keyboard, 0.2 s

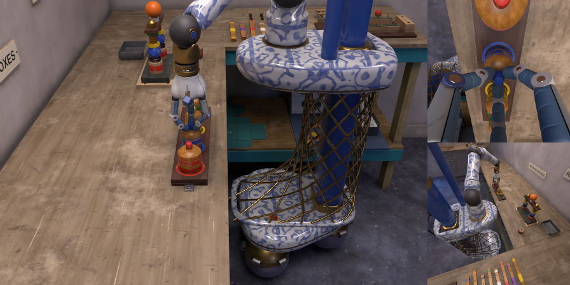R -73 586 976, 0 100 -1, -88 1 48, 14, tips 0 -15 146, 14 7 146, -13 7 146. Base. Camera 1517, -1 55 83, 100 2 0

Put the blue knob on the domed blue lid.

> z4 thumb 0 -5 1 index 3 3 1 middle -4 2 0
